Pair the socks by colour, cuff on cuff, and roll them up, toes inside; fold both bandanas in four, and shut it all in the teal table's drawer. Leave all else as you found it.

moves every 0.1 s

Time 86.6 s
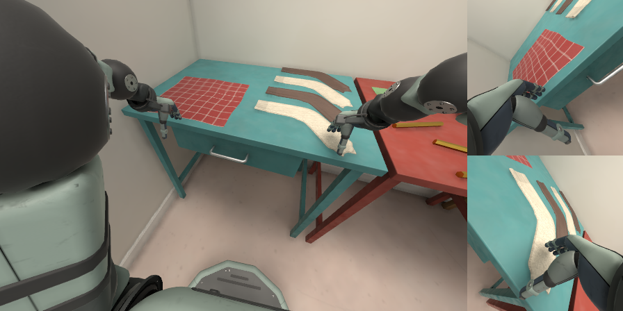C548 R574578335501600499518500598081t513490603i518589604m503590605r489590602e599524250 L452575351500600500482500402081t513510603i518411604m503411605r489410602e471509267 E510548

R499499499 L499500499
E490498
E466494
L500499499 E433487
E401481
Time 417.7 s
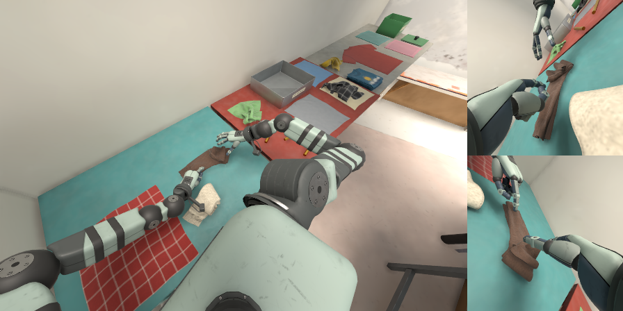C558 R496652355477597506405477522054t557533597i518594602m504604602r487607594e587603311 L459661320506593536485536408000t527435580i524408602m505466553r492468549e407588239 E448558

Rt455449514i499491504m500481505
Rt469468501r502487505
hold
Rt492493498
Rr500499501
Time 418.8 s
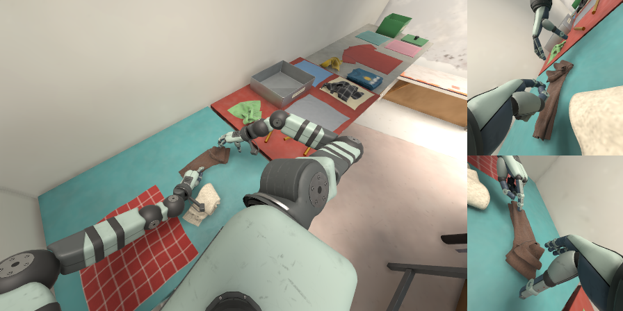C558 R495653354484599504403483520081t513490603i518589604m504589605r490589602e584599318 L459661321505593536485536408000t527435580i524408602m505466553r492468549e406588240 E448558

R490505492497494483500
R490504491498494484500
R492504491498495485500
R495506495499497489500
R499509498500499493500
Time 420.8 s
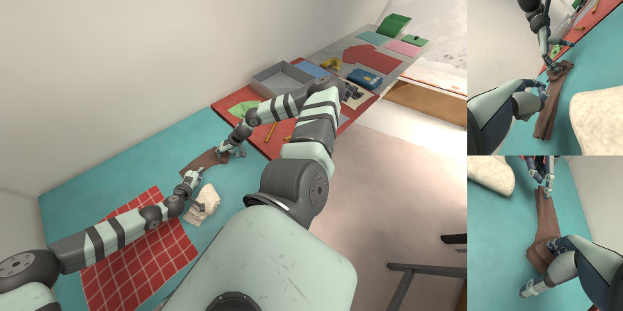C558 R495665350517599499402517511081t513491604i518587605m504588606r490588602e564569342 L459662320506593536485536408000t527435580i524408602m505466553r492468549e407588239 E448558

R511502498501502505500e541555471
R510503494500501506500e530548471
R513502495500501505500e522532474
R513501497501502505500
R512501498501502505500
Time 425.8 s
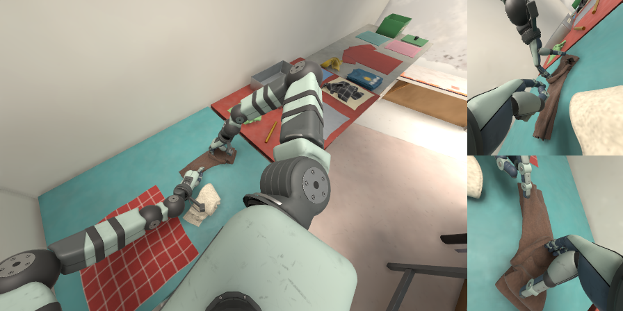C558 R486665354523597495405524522081t513491604i518587605m504588606r490588602e548563348 L459662320506593536485536408000t527435580i524408602m505466553r492468549e407588239 E448558

R509500497
R511499496
R511499497
R512499497500500499500
R511498496
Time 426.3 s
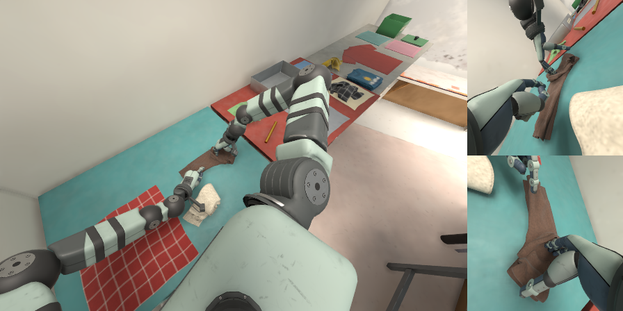C558 R491666353524597494406525522081t513491604i518587605m504588606r490588602e553564346 L459662320506593536485536408000t527435580i524408602m505466553r492468549e407588239 E448558

R510499496500500499500
R511499497
R511498497500500499500
R511499496
R511499496500500499500
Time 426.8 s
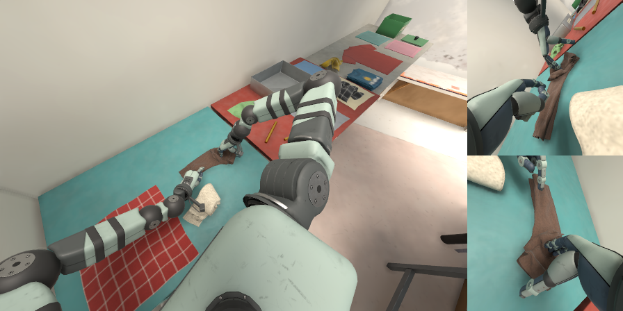C558 R497665351526596494406527522081t513491604i518587605m504588606r490588602e560567344 L459662320506593536485536408000t527435580i524408602m505466553r492468549e407588239 E448558

R511499496
hold
hold
hold
hold
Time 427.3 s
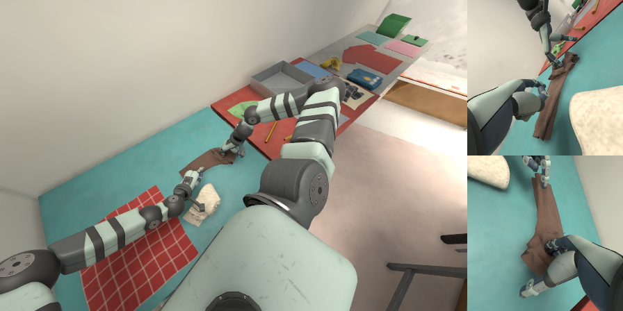C558 R499665351526596494406527522081t513491604i518587605m504588606r490588602e564569342 L459662320506593536485536408000t527435580i524408602m505466553r492468549e407588239 E448558

hold
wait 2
L501502514501501500500
L502506530
L504507537500502500500e521512518
L504506537500502500500
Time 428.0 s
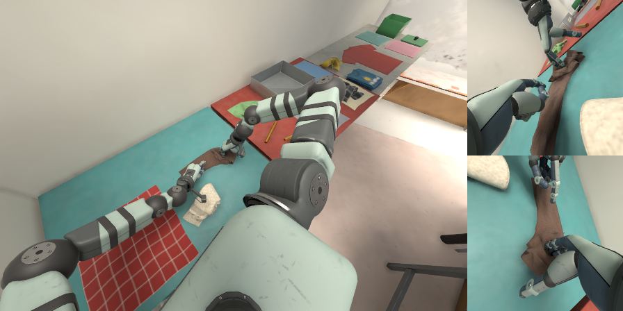C558 R499665351526596494406527522081t513491604i518587605m504588606r490588602e564569342 L460664331506593536484537409000t527435580i524408602m505466553r492468549e413591245 E448558

L503506535501501500500
R501498498 L502506533501501500500
L502511520
L501516506
L500518500501500500500
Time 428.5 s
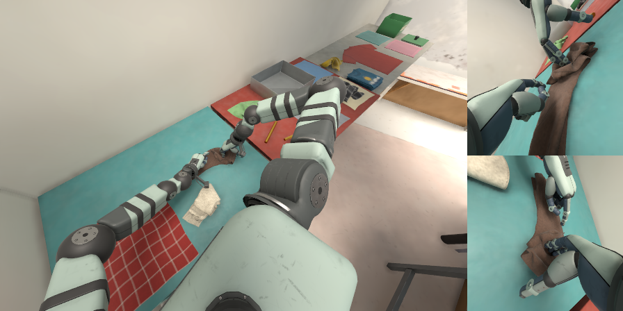C558 R499665350526596494406527522081t513491604i518587605m504588606r490588602e564570341 L461670345507593536482537409000t527435580i524408602m505466553r492468549e424597251 E448558

L501517499
L501510499
hold
hold
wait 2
L500500498
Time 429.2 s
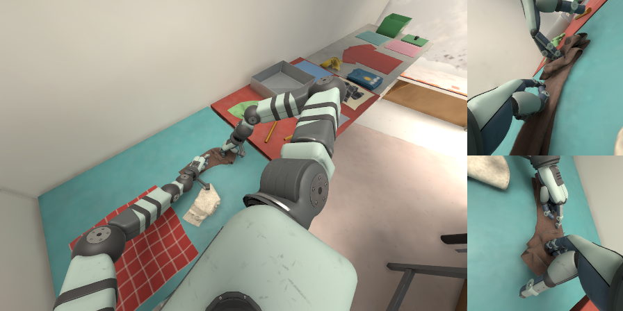C558 R499665350526596494406527522081t513491604i518587605m504588606r490588602e564570342 L461675345507593537482538409000t527435580i524408602m505466553r492468549e427600251 E448558

L500501498
hold
L501500499
L501501499
hold
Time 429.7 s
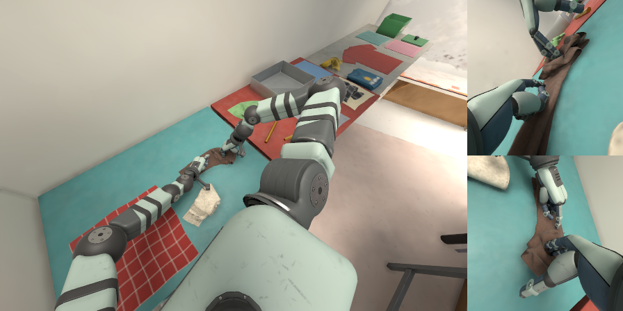C558 R499665351526596494406527522081t513491604i518587605m504588606r490588602e564570342 L461676345507593537482538409000t527435580i524407602m505466553r492468549e427601251 E448558

hold
hold
hold
L500500499i500501501
hold
Li500502501
L500501499
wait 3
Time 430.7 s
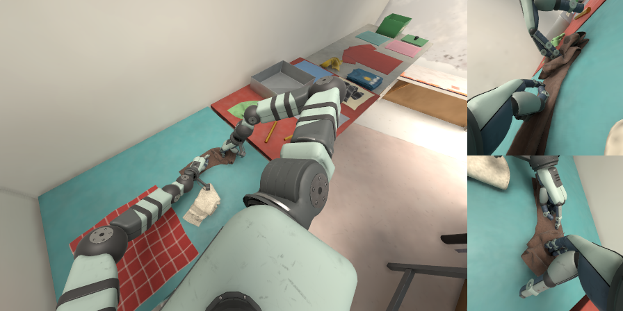C558 R499665351526596494406527522081t513491604i518587605m504588606r490588602e564570342 L461676345507592537482538409000t527434579i524407602m505466553r492468549e427601252 E448558

R500492500501500502500 Li500503500
R499486499501500505500
R498483498501500507500 Lt501500500
R498484499501500506500
R494490501501500505500
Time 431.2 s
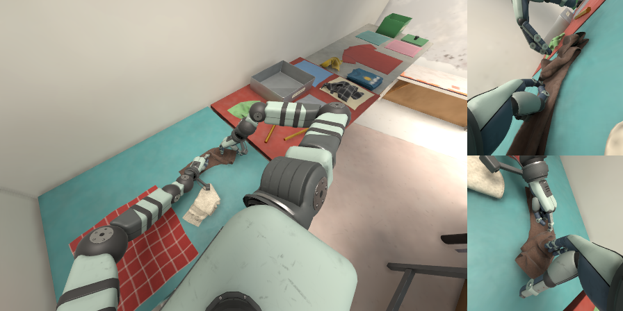C558 R497659351518598496404518522081t513491604i518587605m504588606r490588602e574586334 L461676345507592537482538409000t528434579i524407601m505466553r492468549e427601251 E448558

R486496502501500504500 L499500498i500503502
R483498503502500504500e488476513
R484499503502500504500
R490504501500500501500
R496508500499499498500e466454519 L500501499t499500500
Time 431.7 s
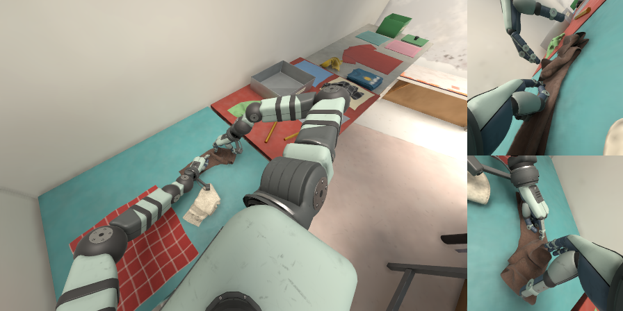C558 R490659353512599497403512523081t513491604i518587605m504588606r490588602e567571340 L461676345507592537482538409000t528434579i524407602m505466553r492468549e427601251 E448558

R499510499499499496500e468470514
R499511499499500496500 Li499504501
R499511499499500496500 L500500499
R499510499499500496500
R499506498
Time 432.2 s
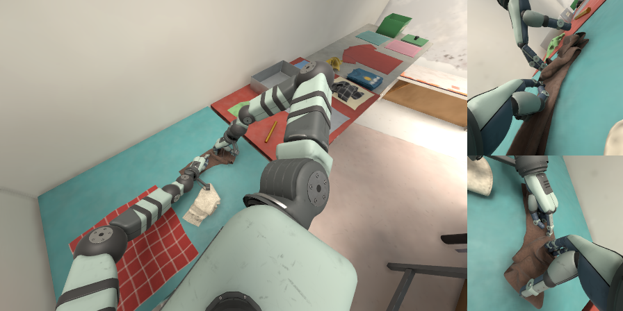C558 R490665353520598495405521522081t513491604i518587605m504588606r490588602e552562346 L461676345507592537482538409000t527434579i524408602m505466553r492468549e427601251 E448558

hold
hold
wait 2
Li500504502
hold
R500500499
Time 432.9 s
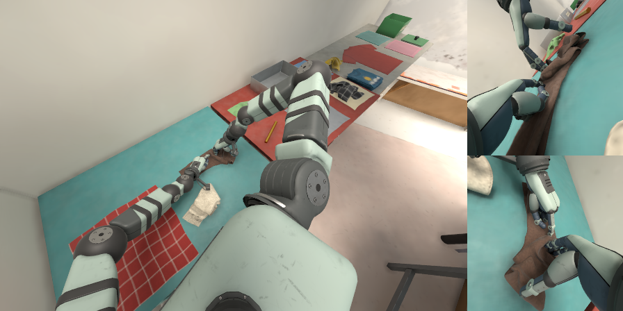C558 R490666353521598495405521522081t513491604i518587605m504588606r490588602e552562346 L461676345507592537482538409000t527434579i524408602m505466553r492468549e427601251 E448558

hold
hold
R500500499
Li499504501
hold
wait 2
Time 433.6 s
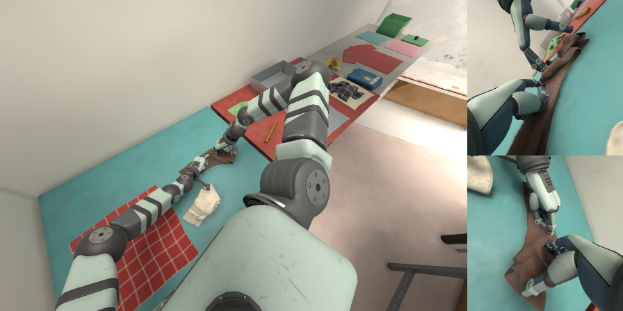C558 R490666353521598495405521522081t513491604i518587605m504588606r490588602e551562346 L461676345507592537482538409000t527434579i524408602m505466553r492468549e427601251 E448558

R501500499
hold
R500500499
R500500499
R500500499m499500499
hold
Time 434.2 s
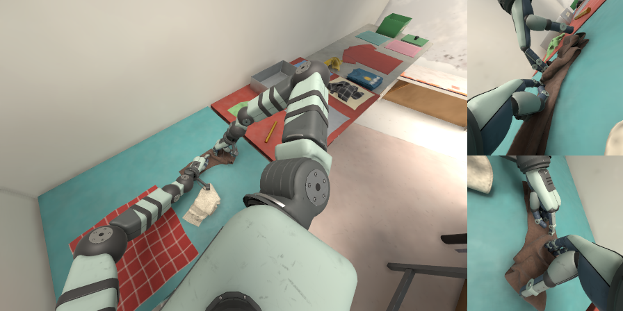C558 R490667353521598495405521522081t513491604i518587605m504588605r490588602e551562347 L461676345507592537482538409000t527434579i524408602m505466553r492468549e427601252 E448558

Rm499500499
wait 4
R500500499m500499501
Li500503502
R500500499
R501501499
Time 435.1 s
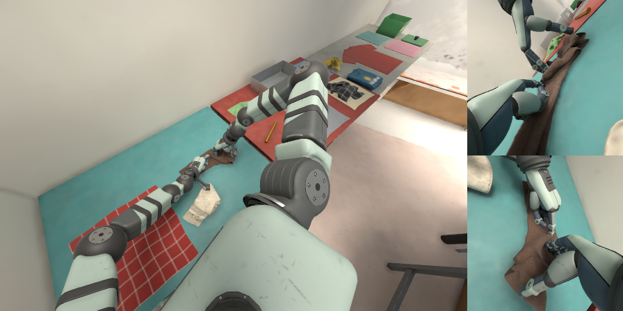C558 R489667353520598495405521522081t513491604i518587605m503587605r490588602e551562347 L461676345507592538482538409000t527434579i524407602m505466553r492468549e427601252 E448558

Rm501500500
R501500499 Li499504501
hold
Rm500501500 Li499503500
hold
R502500498 L499500498
R506500497i500501500
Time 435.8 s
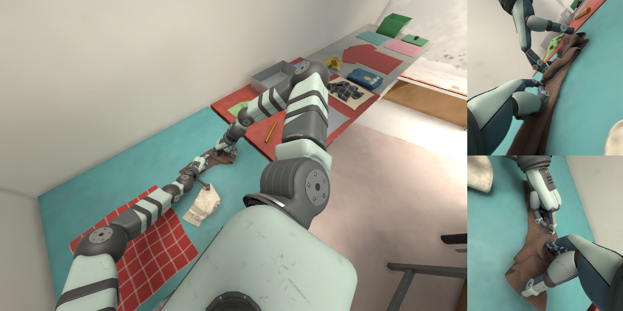C558 R490667353520598495405521522081t513491604i518587605m504588605r490588602e551562347 L461676345507592537482538409000t527434579i524407602m505466553r492468549e427601251 E448558

R509499497 Li500504501
R511499497 L500500499
R511500497m500498500
R510500497
R510500497m499497500
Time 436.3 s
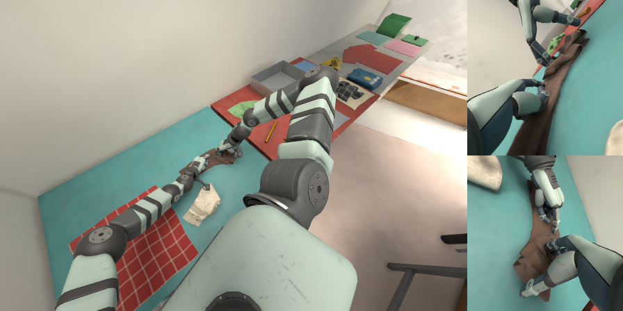C558 R495667352520598495405521522081t513491604i518587605m504590605r490588602e558564344 L461676345507592537482538409000t527434579i524408601m505466553r492468549e427601252 E448558

R510500497m499497501 Li499503502
R510500497m499496501
R511500497
R511500497
R511499496m500495501 L500501499i499504501
